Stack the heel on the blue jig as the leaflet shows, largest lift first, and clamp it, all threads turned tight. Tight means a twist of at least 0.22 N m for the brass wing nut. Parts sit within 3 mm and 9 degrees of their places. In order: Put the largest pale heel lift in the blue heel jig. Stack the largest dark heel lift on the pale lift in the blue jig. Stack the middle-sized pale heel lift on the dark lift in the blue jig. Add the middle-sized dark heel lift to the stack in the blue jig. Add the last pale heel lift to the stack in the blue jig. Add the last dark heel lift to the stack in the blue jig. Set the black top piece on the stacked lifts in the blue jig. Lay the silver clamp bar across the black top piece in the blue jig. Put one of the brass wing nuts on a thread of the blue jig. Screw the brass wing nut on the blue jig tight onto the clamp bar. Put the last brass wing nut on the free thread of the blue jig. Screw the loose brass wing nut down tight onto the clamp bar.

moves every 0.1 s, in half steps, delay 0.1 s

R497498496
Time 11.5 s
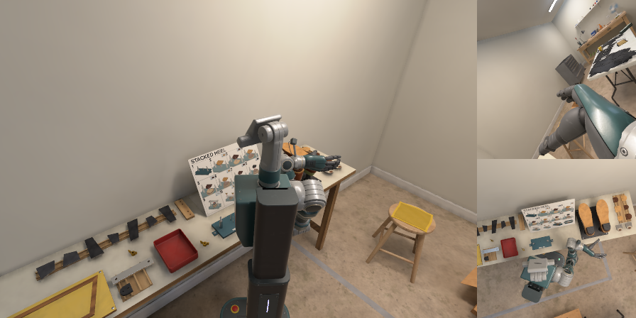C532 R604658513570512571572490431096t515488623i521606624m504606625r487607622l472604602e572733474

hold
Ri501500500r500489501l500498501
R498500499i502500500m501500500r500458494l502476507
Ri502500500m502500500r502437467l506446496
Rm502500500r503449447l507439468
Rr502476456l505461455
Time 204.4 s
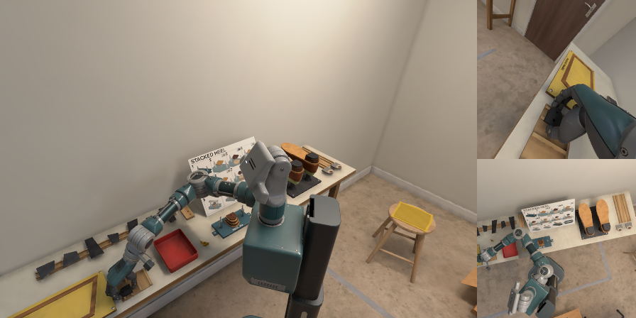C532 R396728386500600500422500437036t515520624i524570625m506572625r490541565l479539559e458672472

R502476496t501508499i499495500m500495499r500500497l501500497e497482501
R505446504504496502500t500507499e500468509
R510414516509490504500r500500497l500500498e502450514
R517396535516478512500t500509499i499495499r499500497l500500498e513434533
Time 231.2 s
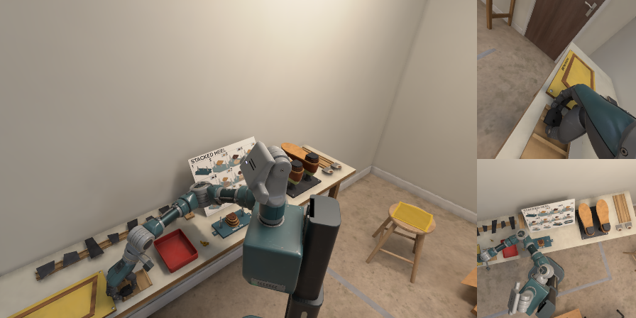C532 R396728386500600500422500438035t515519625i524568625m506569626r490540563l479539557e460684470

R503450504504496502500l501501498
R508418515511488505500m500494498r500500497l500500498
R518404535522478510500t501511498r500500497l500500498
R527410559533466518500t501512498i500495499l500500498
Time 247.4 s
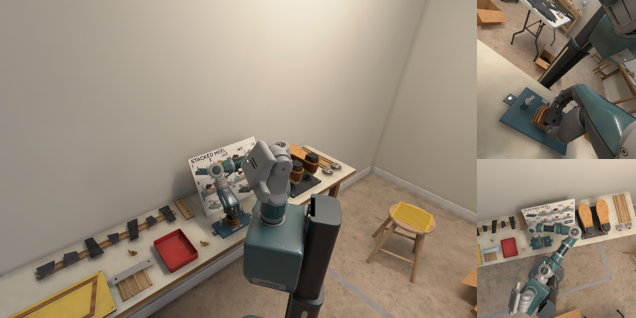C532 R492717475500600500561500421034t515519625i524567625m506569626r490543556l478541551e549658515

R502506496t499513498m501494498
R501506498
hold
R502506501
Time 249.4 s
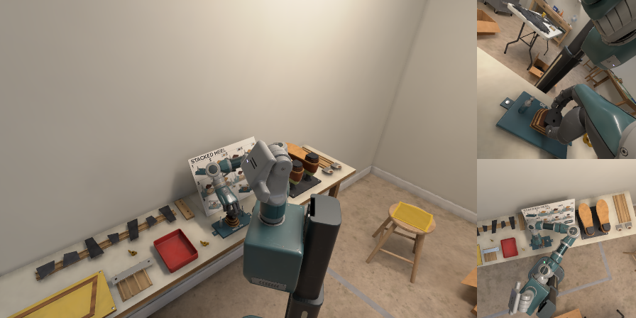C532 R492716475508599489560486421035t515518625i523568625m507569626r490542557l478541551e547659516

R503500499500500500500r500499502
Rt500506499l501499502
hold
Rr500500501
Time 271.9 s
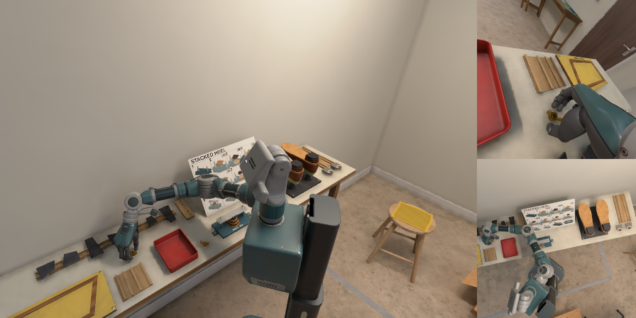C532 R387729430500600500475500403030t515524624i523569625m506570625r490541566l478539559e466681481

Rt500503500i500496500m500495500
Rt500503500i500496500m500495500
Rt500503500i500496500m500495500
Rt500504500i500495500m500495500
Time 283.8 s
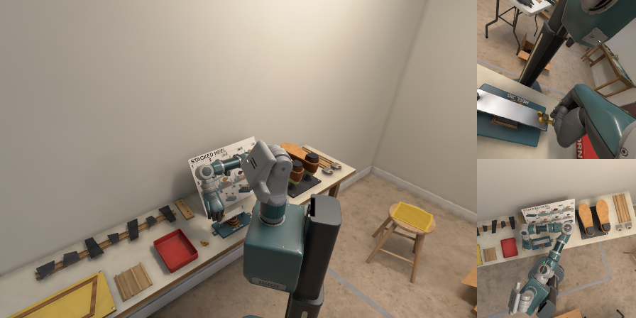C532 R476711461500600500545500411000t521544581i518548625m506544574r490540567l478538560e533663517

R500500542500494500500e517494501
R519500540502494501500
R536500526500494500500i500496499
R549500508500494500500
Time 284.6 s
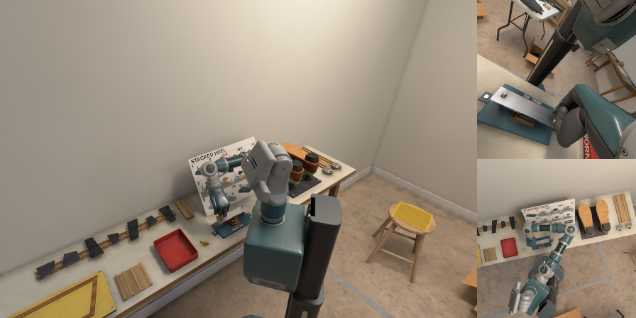C532 R483711467500600500551500414000t521544580i518544623m506544574r490540567l478538560e541661516

R468500465500494500500i499504501
R457500484500494500500i499504502
R457500506500494500500
R465500527
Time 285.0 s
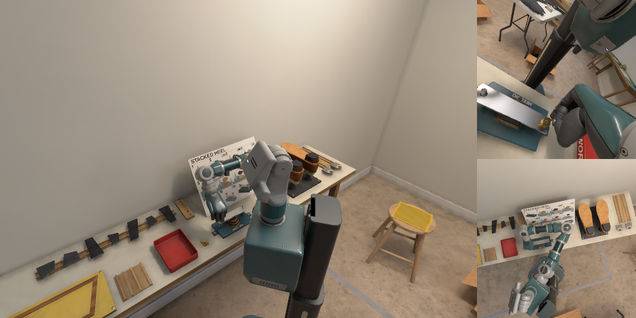C532 R478711460500600500555499417000t521544580i517548624m506544574r490540567l478538560e531664517

R485500540502496501500i500499500
R508500544502494501500
R530500534500494500500
R544498519500494500500
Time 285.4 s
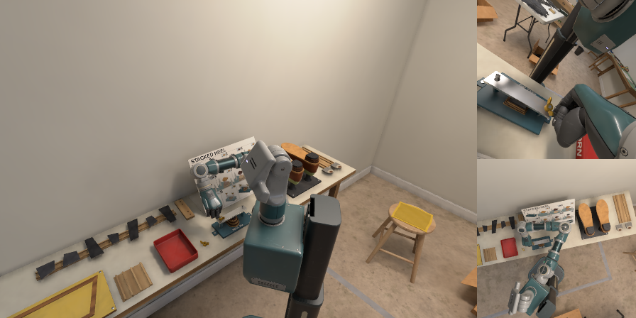C532 R474712467500600500558500418000t521544580i517551625m506544574r490540567l478538560e530664517

R548498496500494500500
R543500474500494500500i500499500
R525500457500494500500i500501500
R502500450501494498500
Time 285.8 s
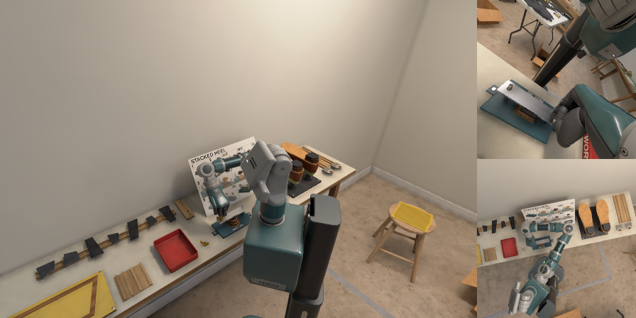C532 R482712468500600499561500421000t521544580i518545624m506544574r490540567l478538560e537662517

R477500456500494500500
R461500470500494500500i499505502
R456500494500494500500i499506502e454506498
R458500518500494500500i499504501
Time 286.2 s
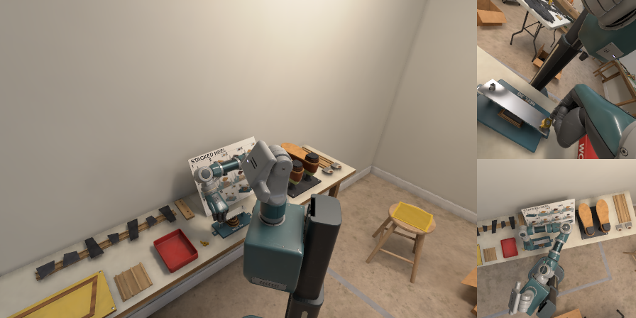C532 R478712460501600500565499424000t521544580i517547624m506544574r490540567l478538560e527665516

R474500536
R497500543500496500500
R520500541502494501500i500501500
R538500527502494501500
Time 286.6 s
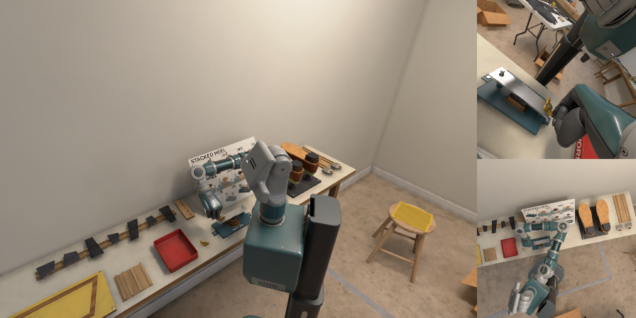C532 R474712466501600499567499426000t521544580i517549625m506544574r490540567l478538560e526665516

R546498506502494501500
R545498484500494500500i499503501
R532500465500494500500i499503501
R514500451500494500500
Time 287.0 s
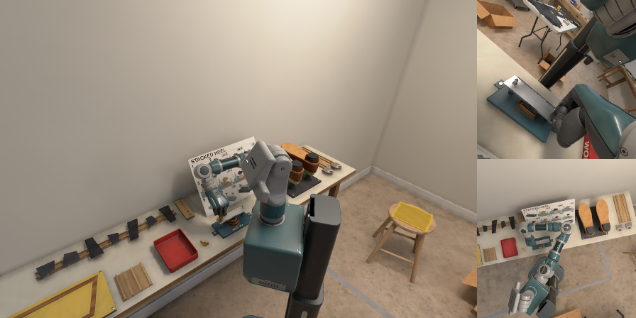C532 R481712469500600500570500428000t521544580i518545624m506544574r490540567l478538560e533663517

R489500453500494500500
R469500463500494500500i499505502
R457500484500494500500i499505502
R455500505500494500500i499504501
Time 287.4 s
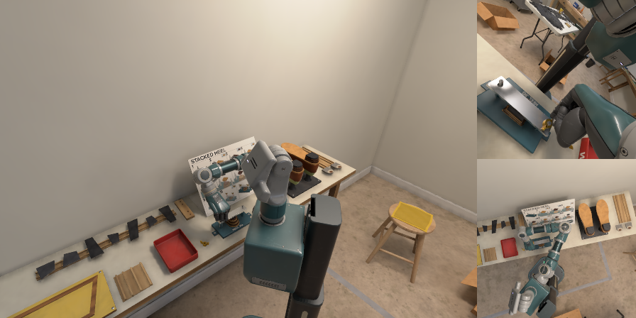C532 R481712461500600500573500431000t521544580i517548625m506544574r490540567l478538560e527665516

R467500527500496500500
R485500541500496500500i500498500
R505500540500494500500
R524500529500494500500i500497499
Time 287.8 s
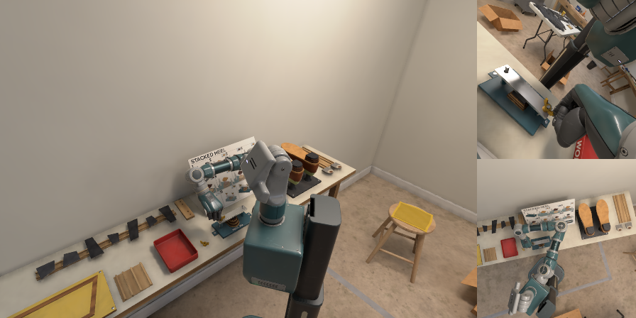C532 R474712465501600500575499434000t521544580i516552626m506544574r490540567l478538560e522666516

R526500515i501495498
R519500507502498501500i500497499
Ri500501500
hold
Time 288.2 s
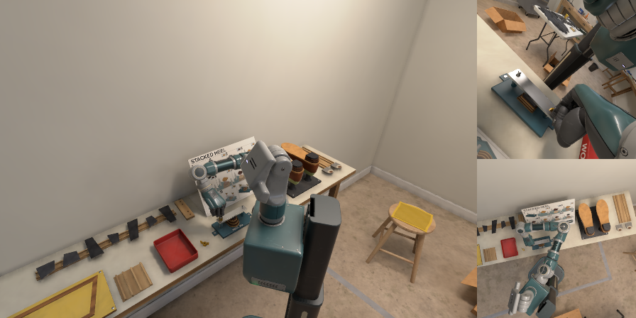C532 R477712469500600500577500436000t521544580i517547624m506544574r490540567l478538560e527665516

Ri499502501
Ri499504502
R506500496i499503501
R519500498i500499500
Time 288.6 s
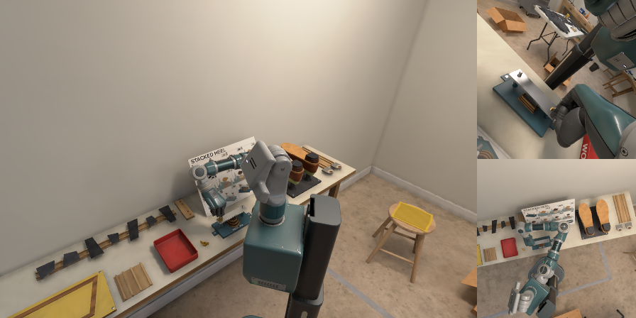C532 R477712469500600500577500436000t521544580i517548625m506544574r490540567l478538560e527665516

R531500495
R537500482
R531500468
R512498457
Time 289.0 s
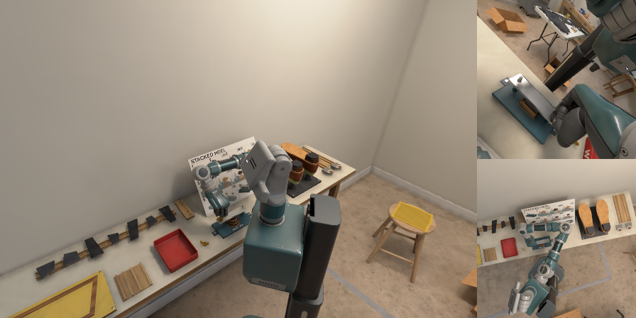C532 R481712468500600500577500436000t521544580i518544623m506544574r490540567l478538560e531664517

R494498457i499505502
R478498467e463502498
R468500483500504500500i499505502e470500499
R466498497500530500500i499503501
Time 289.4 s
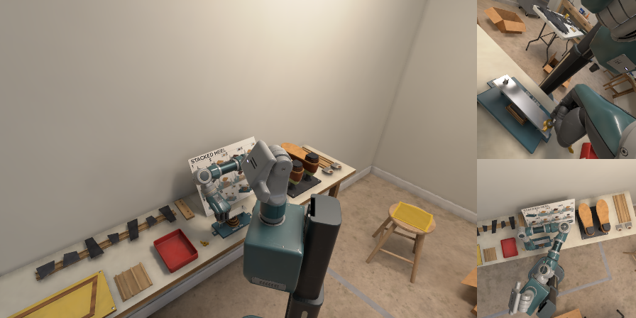C532 R482712461500600500577500436000t521544580i517547624m506544574r490540567l478538560e527665516

R472500507500562500500
R481500516500592500500
R488500521501606503500i500498499
R492500525501600503500i500497499
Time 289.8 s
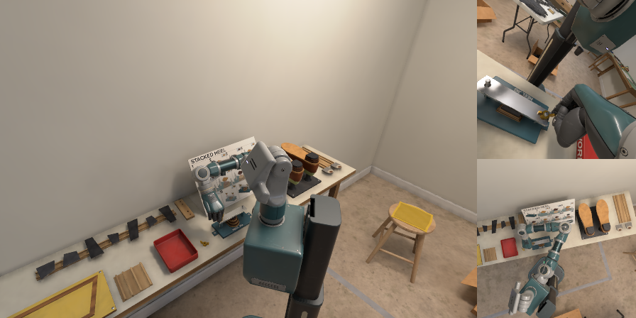C532 R476712462501600500549499413000t521544580i516555627m506544574r490540567l478538560e532664517

R494500526502584501500i501494499
R497502525502566501500i501491498
R499502526502552501500i502487497
R501504525504542502500i502482496
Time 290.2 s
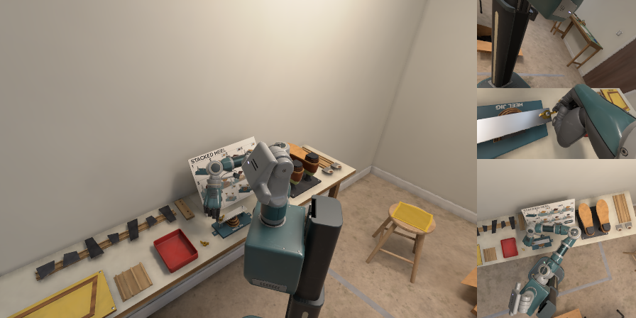C532 R475712465501600499492499400000t521544580i515564628m506544574r490540567l478538560e549658515

R502504523504534502500i502480495
R507502517502528501500i503479495
R508502515502522501500i504477494
R508502515503516499500i504475493
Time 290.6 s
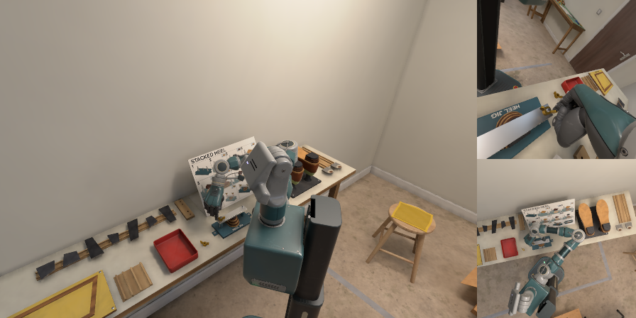C532 R476712468500600499468499405000t521544580i515564628m506544574r490540567l478538560e558654513

R507504514503510499500i504474492
Ri504472491
Ri505470490
Ri503467489
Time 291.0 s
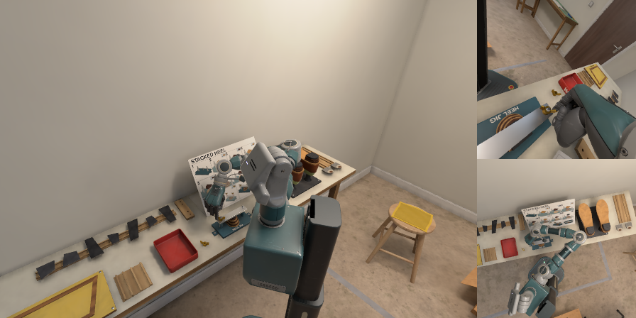C532 R476712469500600498461498408000t521544580i517564628m506544574r490540567l478538560e561653512

hold
Ri506467488
R505502507503488499500i505468489
R502502496503468499500
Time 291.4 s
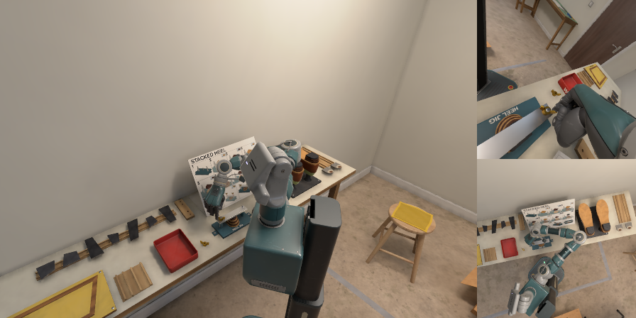C532 R475712468500600498461498408000t521544580i516561628m506544574r490540567l478538560e560653512

R495502487503464499500
R495502478503478499500i506472489
R501496480i506473488
R503490484i506477488
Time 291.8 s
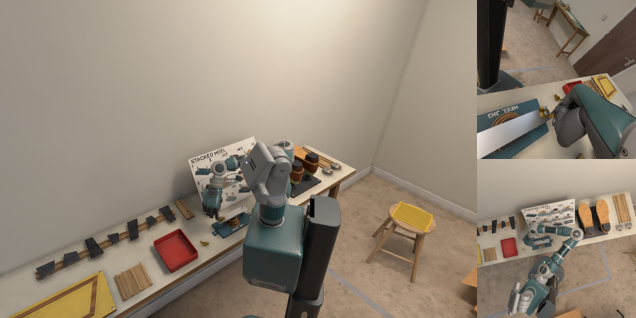C532 R474713465500600499477499403000t521544580i517548625m506544574r490540567l478538560e553656514

R503482490i505478488
R501476494i505482490
R501464498i504485492
R501454498i501496498
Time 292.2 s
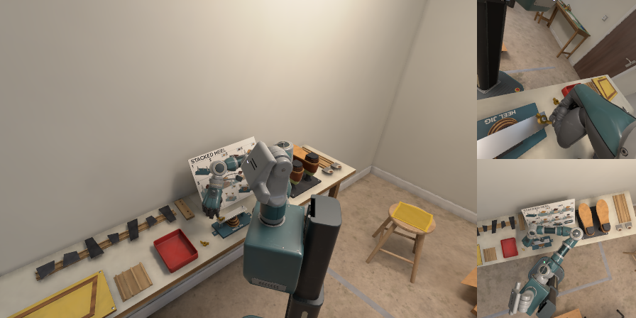C532 R474710463500600499478499403000t521542581i519536620m506544574r490540567l478538560e552657514

R502452496i499507503
R502458496i498510504
R502472496
Ri499506502
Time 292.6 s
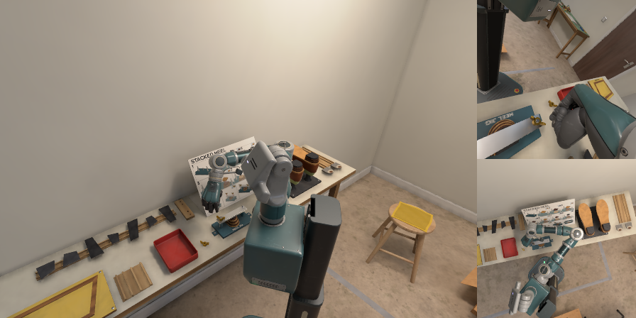C532 R474701463500600500478500402000t521542581i518543623m506544574r490540567l478538560e552656514

Ri500502501
hold
Ri500502501
hold
Rt499501508i499510503m500500504
Rt498492529i500523505m499505523
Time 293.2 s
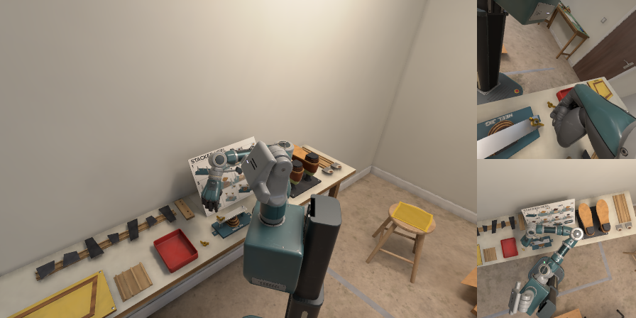C532 R474699463500600500478500402000t521544580i518547624m506544574r490540567l478538560e552656514

Rt495468542i502543503m499528544
Rt495449534i504546498m501551544l501501500
Rt497455515i505534495m502551526
Rt499472500i503518495m501533508
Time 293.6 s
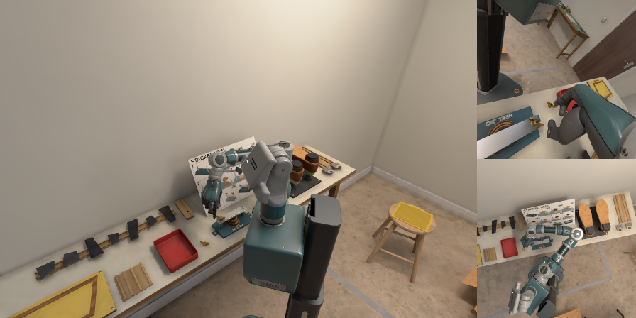C532 R474700463500600500478500402046t517517623i519588629m506568618r490540567l478539560e552656514

Rt499488497i503508497m500518500
Rt499494499
hold
hold
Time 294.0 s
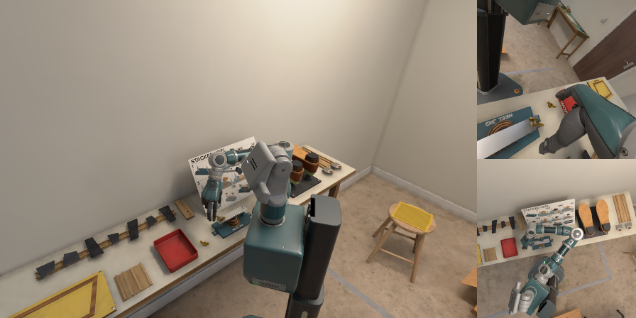C532 R474700463500600500478500402096t515488623i523601626m506605625r490540567l479539560e552656514

R496504489t500503501i501500500m500497500
R489510477t500508502i500495500m500491501
R479522457t500513501i500491499m500487500
R469534439t500513501i500494499m500488500
